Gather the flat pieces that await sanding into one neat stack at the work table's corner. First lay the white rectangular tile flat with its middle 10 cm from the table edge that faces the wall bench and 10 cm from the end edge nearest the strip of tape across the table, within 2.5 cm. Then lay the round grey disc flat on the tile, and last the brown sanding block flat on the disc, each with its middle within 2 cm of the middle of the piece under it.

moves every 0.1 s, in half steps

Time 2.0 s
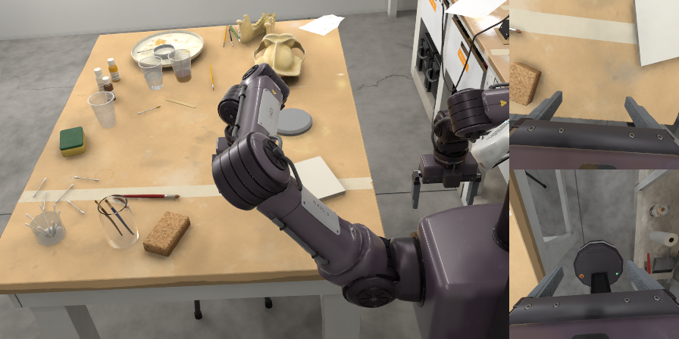C540 R588730481500600500600500499110e659643459 L481710481500600500600500499110e490633405

R502534499e498540501 L501534498e504538505
R501526498e499536496 L501528498e505536505
R501518498e499526496 L503516497e505526505
L503504497
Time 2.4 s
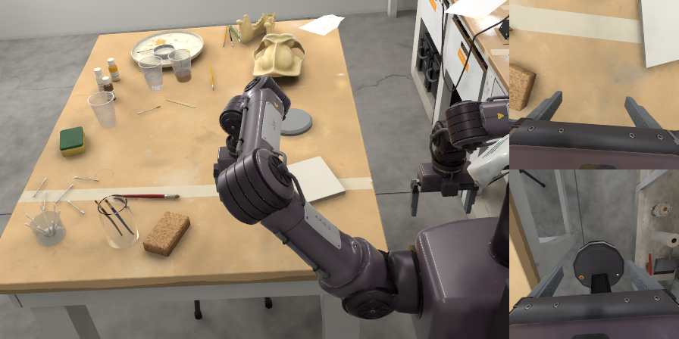C540 R588736481500600500600500499110e659650458 L481715481500600500600500499110e491641405

hold
hold
hold
hold
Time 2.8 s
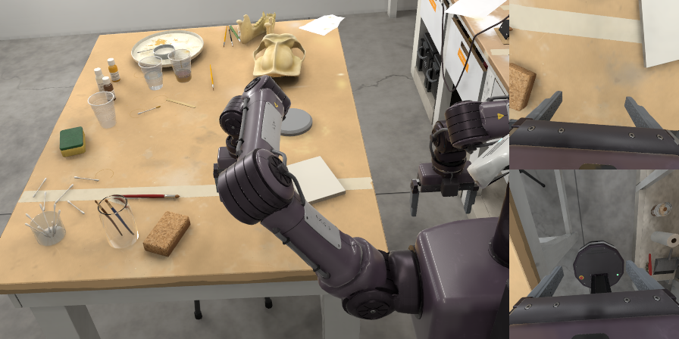C540 R588735481500600500600500499110e659650458 L480715481500600499600500499110e491641405

L525508522506512498460
L548516545512524497460
L559520554515528496460e467528524
L562520557517530493460e464532527
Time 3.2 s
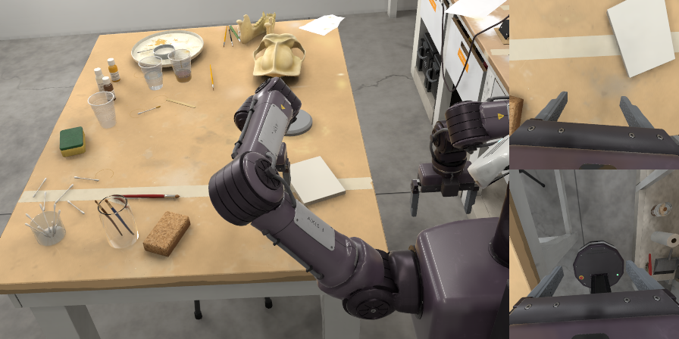C540 R588736481500600500600500499110e659650458 L491719491504600508598498481085e487644408

L560520556517532493472e475524530
L560520556517532495500
L562518557517532495500
L562518557515532494500
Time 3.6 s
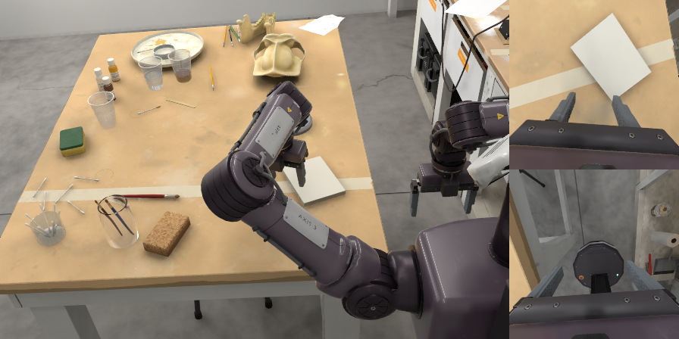C540 R588735481500600500600500499110e659650458 L504724504511598518590497457064e483648414

L562520557515530494500
L560520556517530495500
L556516551517528495500
L549512542513524494500
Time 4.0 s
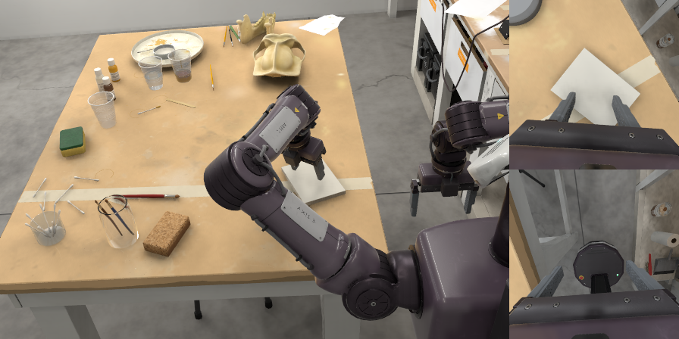C540 R588736481500600500600500499110e659650458 L517728516520595525579499439064e483650423

L530506525507516496500
L510502507504506499500
hold
hold
